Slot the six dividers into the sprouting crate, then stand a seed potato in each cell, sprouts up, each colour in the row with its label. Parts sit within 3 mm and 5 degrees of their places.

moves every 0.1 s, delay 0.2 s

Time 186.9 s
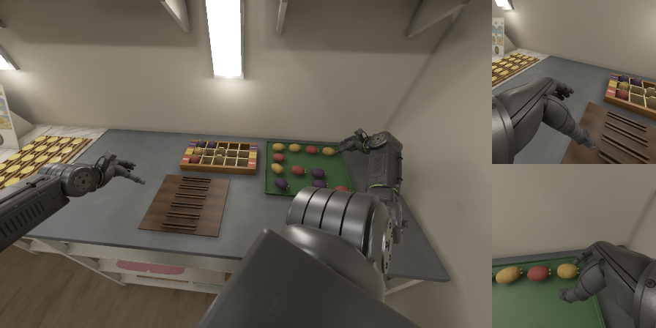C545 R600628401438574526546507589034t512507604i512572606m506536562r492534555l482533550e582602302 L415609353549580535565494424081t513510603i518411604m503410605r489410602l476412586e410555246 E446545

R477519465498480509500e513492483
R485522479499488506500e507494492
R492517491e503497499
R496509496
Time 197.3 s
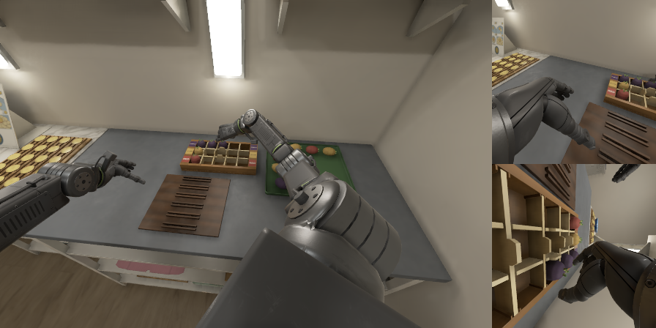C545 R481628426477575562405497469034t512507604i513571605m505537562r491534555l482533549e543595340 L415609352549579535565493424081t513510603i518411604m503410605r489410602l476412586e411554245 E446545

R569487500484544507500
R571491501484545507500
R572494502484545507500
R573496503484545506500
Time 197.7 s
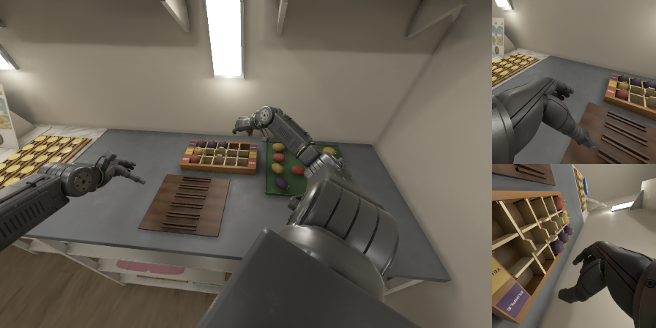C545 R507623426502586550404487525034t512507604i513571605m505537562r492534555l482533550e561593334 L415609352549580535565493424081t513510603i518411604m503410605r489410602l476412586e410554245 E446545

R574498503484546506500
R575500503484547506500
R576502503483547506500
R576504503483546505500
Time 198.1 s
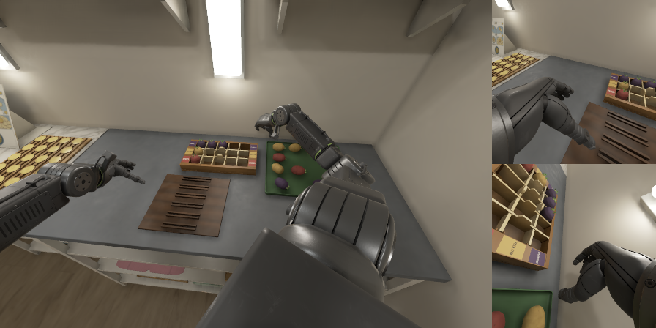C545 R529623427514594531427489567034t512507604i513571605m505537562r492534555l482533550e569592330 L415609352549579535565493424081t513510603i518411604m503410605r489410602l476412586e410554246 E446545

R575508503484545505500
R570514502485542505500
R552523501489531503500
R532528499493519501500
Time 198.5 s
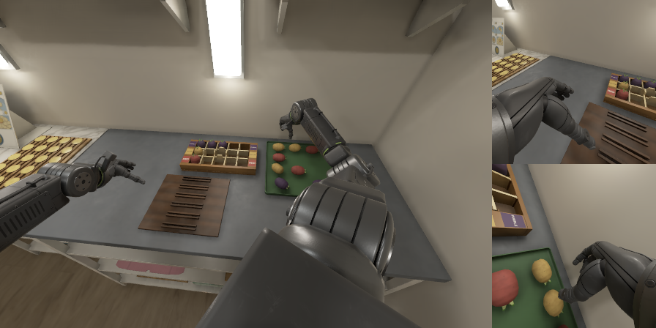C545 R557627427515599502476502597034t512507604i513571605m505537562r492534555l482533550e570589330 L415609352549580536565494424081t513510603i518411604m503410605r489410602l476412586e410554245 E446545

R515523498496509500500
hold
hold
hold
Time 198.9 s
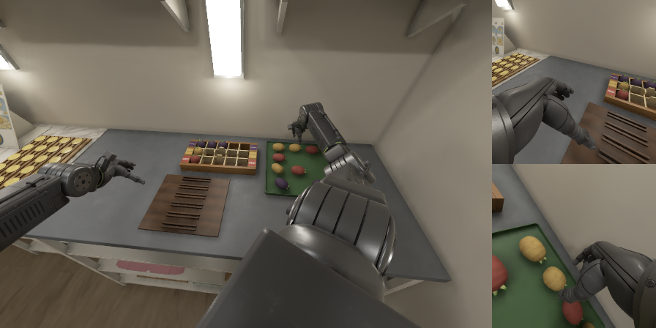C545 R562633427514599495487507599034t512507604i513571605m505537562r492534555l482533550e568589332 L415609352549580535565493424081t513510603i518411604m503410605r489410602l476412586e410554245 E446545

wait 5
R500499498
hold
hold
R500511498
R501523498500499500500
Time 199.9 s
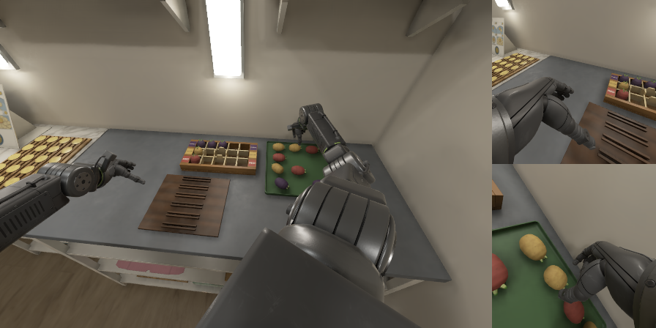C545 R562634427515599495487507599034t512507604i513571605m505537562r492534555l482533550e568590332 L415609352549580535565493424081t513510603i518411604m503410605r489410602l476412586e410554245 E446545

R501531498
R502529498
R501520498
hold
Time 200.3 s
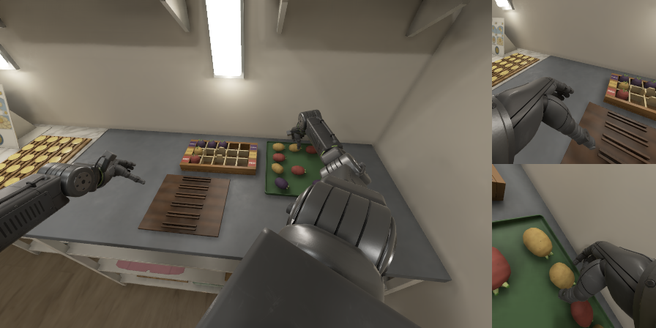C545 R563643427515599495486507599034t512507604i513571605m505537562r492534555l482533550e566592332 L415609352549580535565494424081t513510603i518411604m503410605r489410602l476412586e410554245 E446545

R500502498501500500500
hold
hold
Rt500503500i500497500
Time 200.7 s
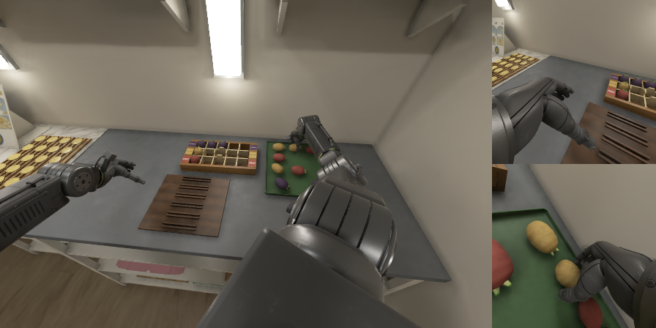C545 R563645427515599495486507599034t512507604i513571605m505537562r492534555l482533550e565593332 L415609352549580535565494424081t513510603i518411604m503410605r489410602l476412586e410554245 E446545

Rt500505500i500495500
Rt500505500i500495500
Rt500505500i500495500
Rt500504500i500495500
Rt500504500i500495500
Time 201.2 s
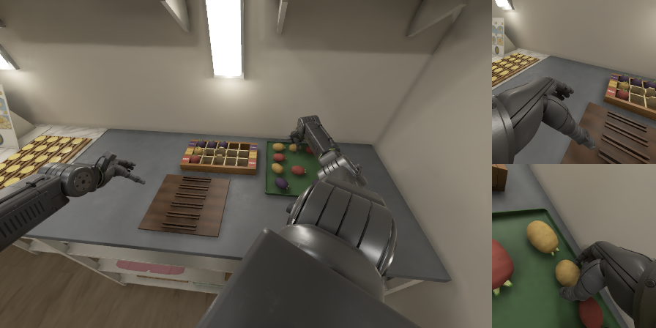C545 R563645427515599495486507599027t512511604i513566605m505537562r492534555l482533550e565593332 L415609352549580535565493424081t513510603i518411604m503410605r489410602l476412586e410554245 E446545

Rt501500500i500499500
Rt501507499i501493499m500500499l500500499
Rt501515497i501485497m500500497r500500497l500500498
Rt501520496i502481495
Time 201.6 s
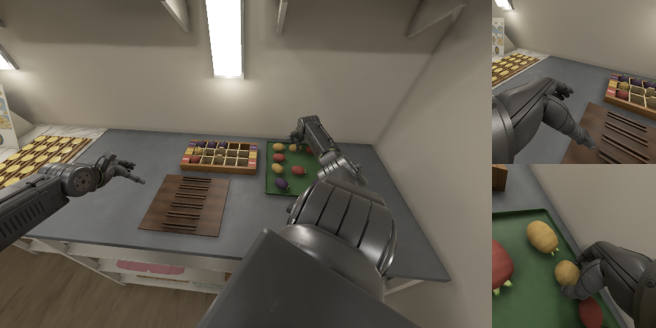C545 R563645427515599495486507599025t513513604i513564605m505537562r492534555l482533550e565593332 L415609352549580535565493424081t513510603i518411604m503410605r489410602l476412586e410554245 E446545

R501497498m500500497l501500498
R501489498t501520496i503480495m500500497r500500498l501500498
R499479496r500500498
R492467489500499500500m500500497r500500498l500500498
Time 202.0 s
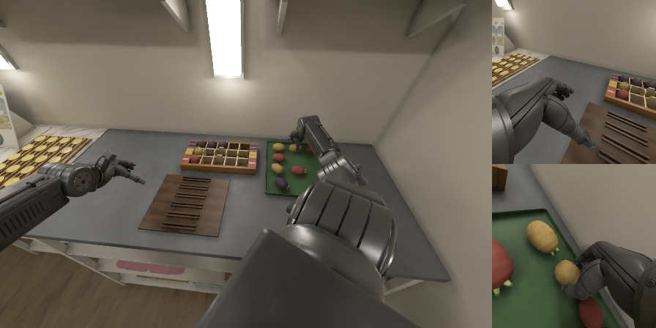C545 R563645427515599495486507599022t513515604i513562605m505537558r492534552l483533547e565593332 L415609352549580535565493424081t513510603i518411604m503410605r489410602l476412586e410554245 E446545

R481461479500497500500
R466467463500494500500m500500498r500500498l500500498
R454477450500492500500m500500498r500500498
R446487442500490500500e523508471
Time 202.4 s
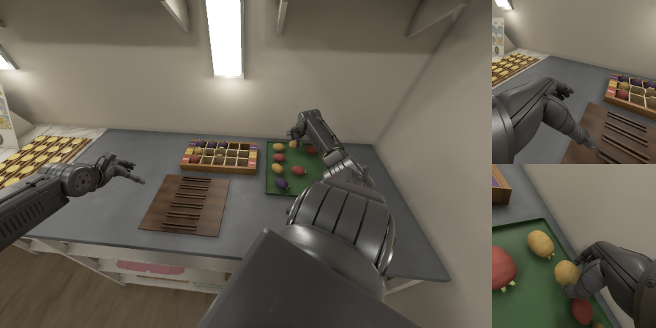C545 R559635423515599496484506599022t512515604i514562605m505537555r492533550l482533545e571593327 L415609352549580535565493424081t513510603i518411604m503410605r489410602l476412586e410554245 E446545

R443492439499490500500e529490478
R441497437499489500500t502521495m500501499r500501499l500501499e530479485
R441501436498489501500e523478492
R440504436498489501500e516478499
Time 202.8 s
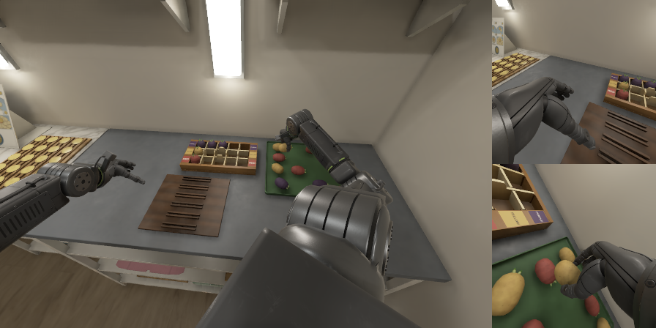C545 R539630403517599499473505596022t512515604i514562605m505537553r492534548l482534544e580593318 L415609352549579535565493424081t513510603i518411604m503410605r489410602l476412586e410555246 E446545

R440507436498489501500e508483504
R440509437498489501500e502481513
R443513438499490501500r500501499l500501499e496484518
R451523447499491501500e490493518
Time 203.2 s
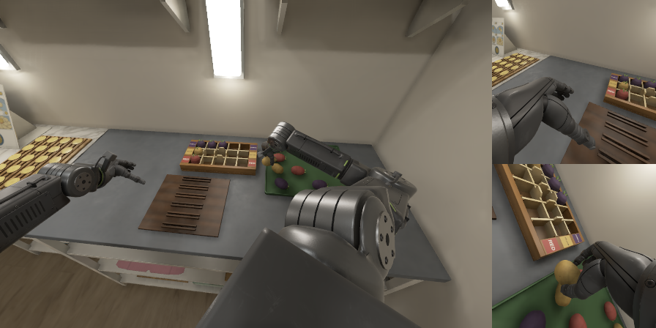C545 R518632382517599501461506592022t512515604i514562605m505538553r492534548l482534543e583587319 L415610353549580535565493424081t513510603i518411604m503410605r489410602l476412586e410555246 E446545

R462532457499493501500e487503514
R477533473e488509507
R488528485
R496517494499499501500
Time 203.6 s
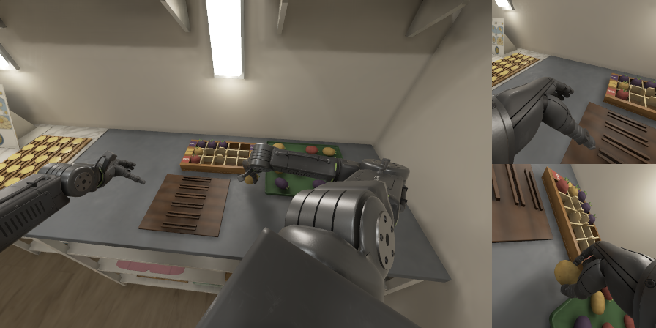C545 R504641368517599501453507588022t512515604i514562605m505538553r492535547l482535542e580586324 L415609353549580535565493424081t513510603i518411604m503410605r489410602l476412586e411554246 E446545

R499508497
hold
hold
hold
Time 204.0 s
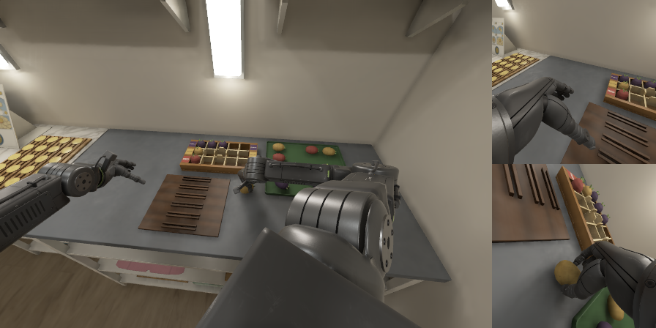C545 R503646367516599501453507588022t512515604i514562605m505538553r492535547l482535542e579588323 L415609353549580535565494424081t513510603i518411604m503410605r489410602l476412586e411555246 E446545

Rt502515497i501485497r500501500
Rt501505499i500495499
Rt500499500i500501500r500499500
Rr500499500
Rt500498500i501501500
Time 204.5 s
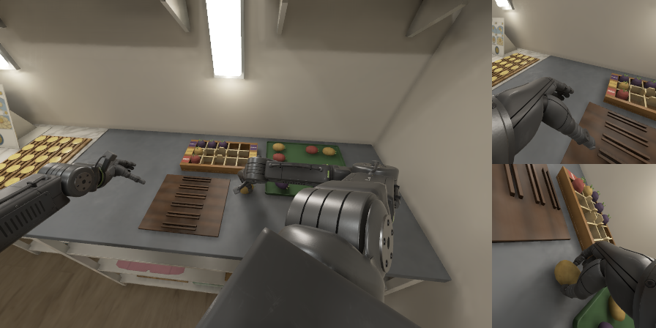C545 R503646367516599501452507588024t513514604i513563605m505538553r492536547l482535542e579588323 L415610353549580535565493424081t513510603i518411604m503410605r489410602l476412586e411555246 E446545

Rt500498500i501502500
Rt500494500i500506500m500500501r500500501l500500501
Rt500494500i499507500m500499505r500499503l501498502
Rm500498506r499501504l500499503
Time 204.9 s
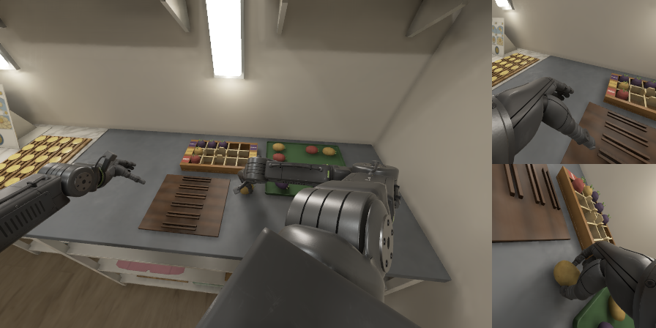C545 R503646367516599501452507588027t513511604i514566605m505538553r492535547l482535542e579588323 L415609353549580535565494424081t513510603i518411604m503410605r489410602l476412586e411555246 E446545

Rm500499506r500499505l500499505
Rm500500505l500499504
Rr500499503l501499503
Rl501499502
